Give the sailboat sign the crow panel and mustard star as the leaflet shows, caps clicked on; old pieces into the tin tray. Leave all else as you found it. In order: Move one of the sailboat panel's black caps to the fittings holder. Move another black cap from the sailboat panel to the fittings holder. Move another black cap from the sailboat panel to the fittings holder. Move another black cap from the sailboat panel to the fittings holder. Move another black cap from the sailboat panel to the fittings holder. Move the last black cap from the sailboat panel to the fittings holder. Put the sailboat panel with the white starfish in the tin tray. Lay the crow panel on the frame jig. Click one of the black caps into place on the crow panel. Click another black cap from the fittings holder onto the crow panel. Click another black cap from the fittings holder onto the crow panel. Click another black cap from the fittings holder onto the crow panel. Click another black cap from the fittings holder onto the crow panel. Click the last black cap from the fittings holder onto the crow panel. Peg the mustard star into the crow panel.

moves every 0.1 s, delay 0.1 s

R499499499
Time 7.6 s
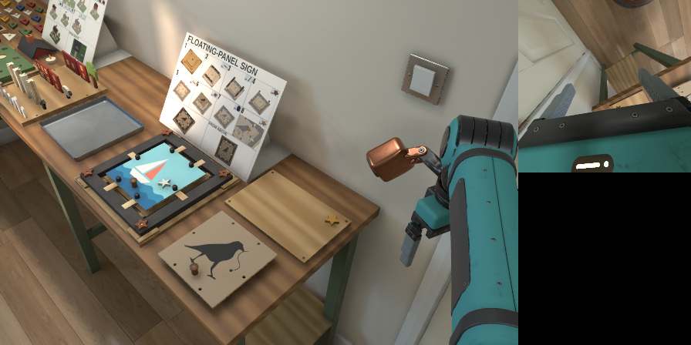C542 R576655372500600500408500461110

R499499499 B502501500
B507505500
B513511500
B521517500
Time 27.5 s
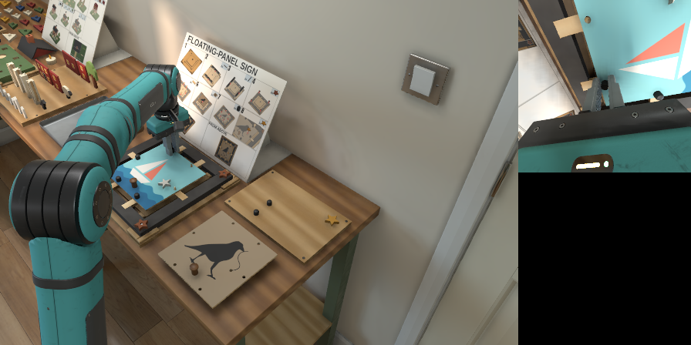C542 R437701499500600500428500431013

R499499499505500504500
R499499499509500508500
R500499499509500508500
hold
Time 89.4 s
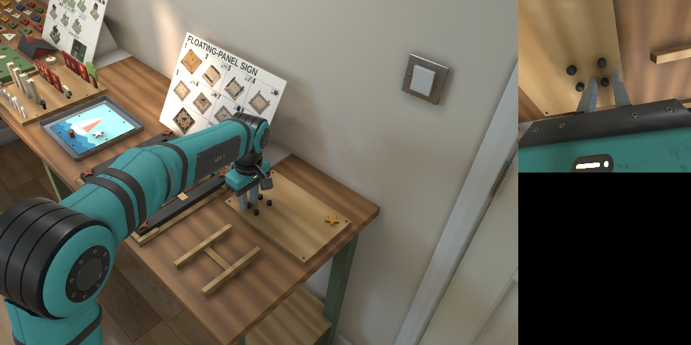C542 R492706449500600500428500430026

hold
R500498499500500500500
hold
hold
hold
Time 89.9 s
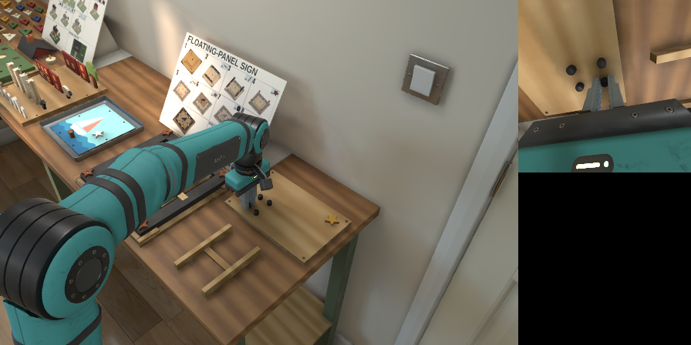C542 R492706449500600500428500430013

R499492499
R499485499
R498476500
R495471503
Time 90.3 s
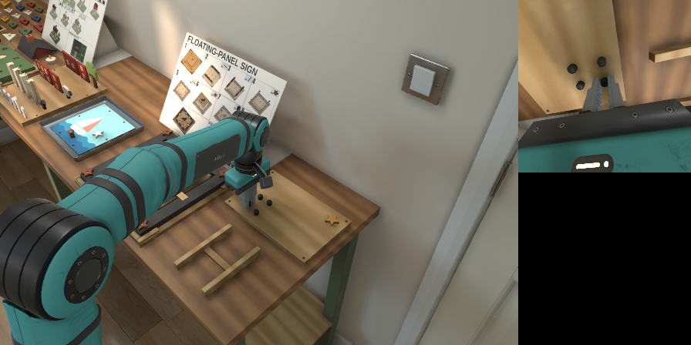C542 R492704449500600500428500430013

R484467513
R471466524
R457472537
R448481545
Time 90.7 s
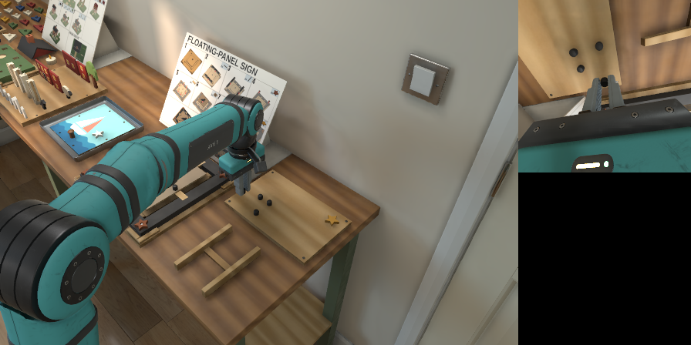C542 R488695454500600500428500430013

R442491551
R439495553
R438497553
R438498553
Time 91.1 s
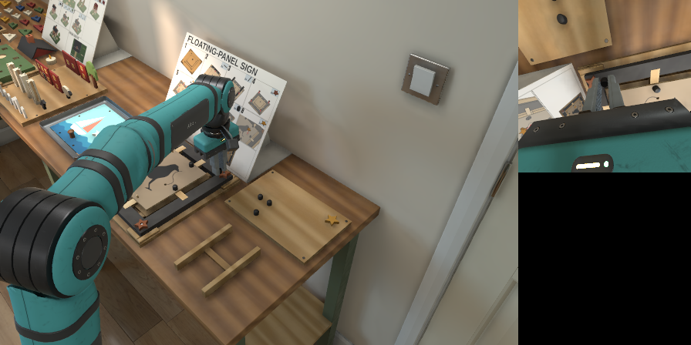C542 R471692469500600499428500430013

R438499554
R438499554
R438500553
R441501551
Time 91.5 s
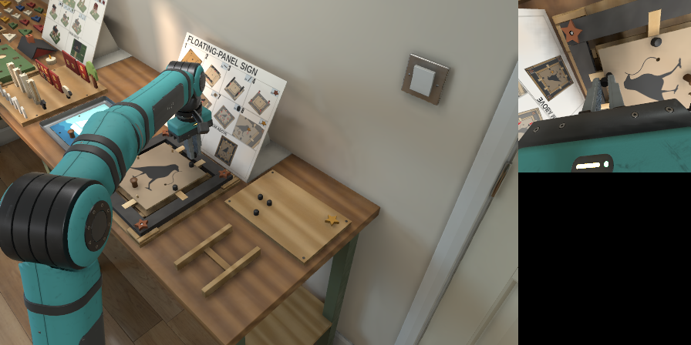C542 R453692485500600500428500430013

R451504542
R464506530
R479505517
hold
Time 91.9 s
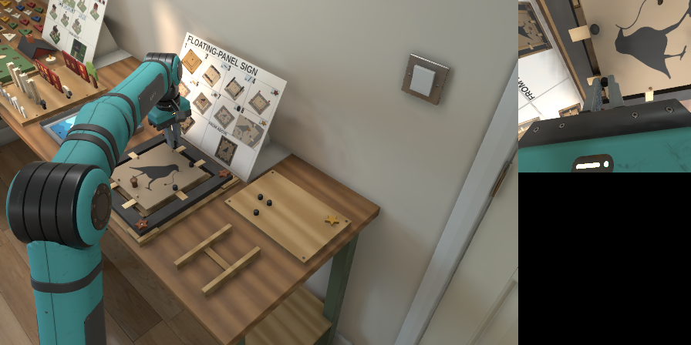C542 R438693498500600500428500430013

R496500502
hold
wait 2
R499505499
R499511498
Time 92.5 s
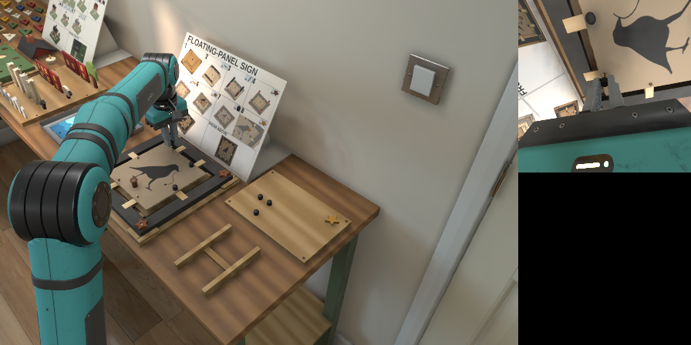C542 R437694500500600500428500430013

R499517498
R499518498
R500517499
R500514499
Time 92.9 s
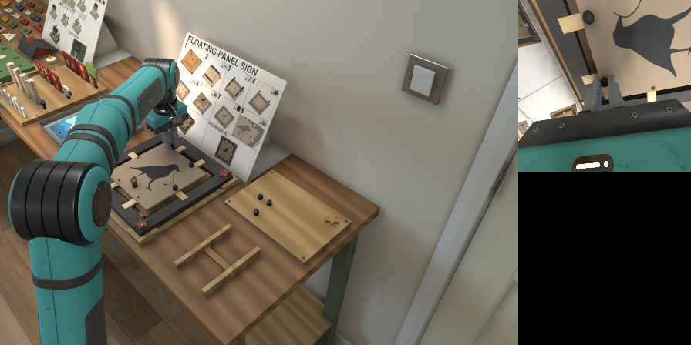C542 R436698499500600500428500430013

R500510499
hold
hold
hold
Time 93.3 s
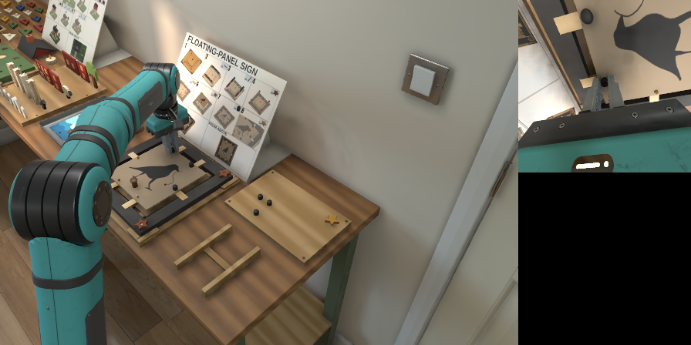C542 R436700499500600500428500430013

R500502499
R500499499
R500498499
R500498499500500500513
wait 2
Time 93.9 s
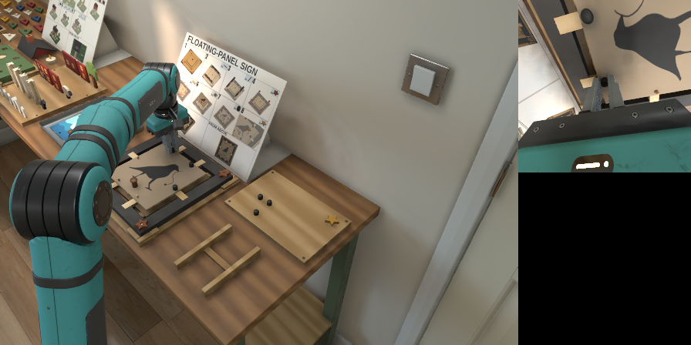C542 R437700499500600500428500430014

hold
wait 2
R499492499
R500485498
R503479496
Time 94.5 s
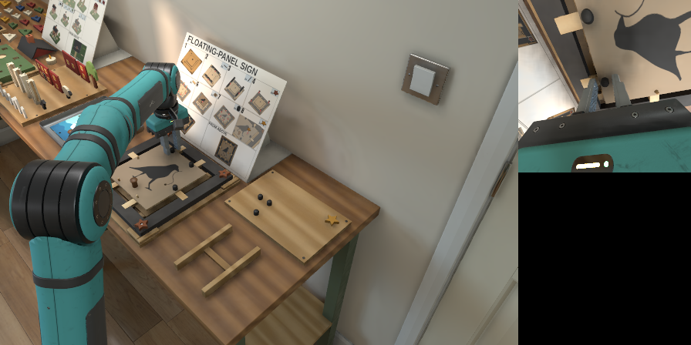C542 R437700499500600500428500430026

R509477492
R523479483
R538482474
R550487465
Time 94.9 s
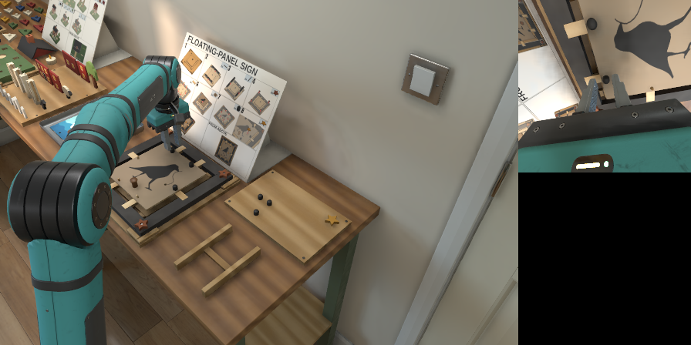C542 R439695498500600500428500430026

R557492461
R560496459
R561498458
R562499458
